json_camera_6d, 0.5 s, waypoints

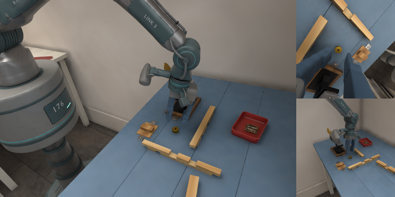R 82 69 699, -11 78 61, -98 -19 6, 37. Base. Camera 1340, -12 -81 -58
{"arm": {"position": [0.082, 0.069, 0.699], "rotation": [-0.161, 0.591, -0.791, -0.980, -0.188, 0.059], "gripper": 0.037}, "base": [0.000, 0.000, 0.000]}

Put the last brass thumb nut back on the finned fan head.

{"arm": {"position": [0.093, 0.112, 0.730], "rotation": [-0.152, 0.591, -0.793, -0.982, -0.184, 0.051], "gripper": 0.034}, "base": [0.000, 0.000, 0.000]}
